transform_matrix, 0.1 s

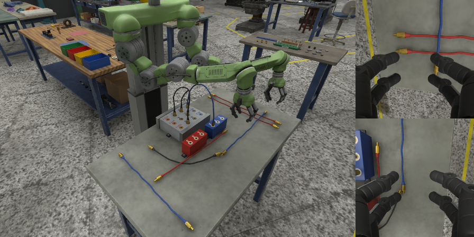R 607 102 240, 4 22 -97, 99 14 8, 44, tips 19 -30 147, 18 30 147, -18 30 147, -18 -30 147. L 575 485 157, 18 -9 -98, -98 -9 -17, 44, tips 18 30 147, 18 -30 146, -18 -30 146, -18 30 146. Base. Camera 1033 -679 852, -61 51 -60, 64 76 -1
right matrix: -0.157 0.987 0.043 0.607 0.965 0.144 0.220 0.102 0.211 0.076 -0.975 0.240; gripper: 0.044; thumb: 0.019 -0.030 0.147; index: 0.018 0.030 0.147; middle: -0.018 0.030 0.147; ring: -0.018 -0.030 0.147
left matrix: 0.073 -0.981 0.181 0.575 -0.992 -0.090 -0.090 0.485 0.105 -0.173 -0.979 0.157; gripper: 0.044; thumb: 0.018 0.030 0.147; index: 0.018 -0.030 0.146; middle: -0.018 -0.030 0.146; ring: -0.018 0.030 0.146
base: 0.000 0.000 0.000

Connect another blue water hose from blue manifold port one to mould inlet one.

right matrix: -0.145 0.989 0.026 0.597 0.982 0.141 0.124 0.089 0.119 0.044 -0.992 0.187; index: 0.018 0.031 0.147; middle: -0.018 0.031 0.147
left matrix: 0.095 -0.988 0.120 0.559 -0.993 -0.102 -0.054 0.496 0.066 -0.114 -0.991 0.134; gripper: 0.045; thumb: 0.018 0.030 0.146; index: 0.018 -0.031 0.146; middle: -0.018 -0.031 0.146
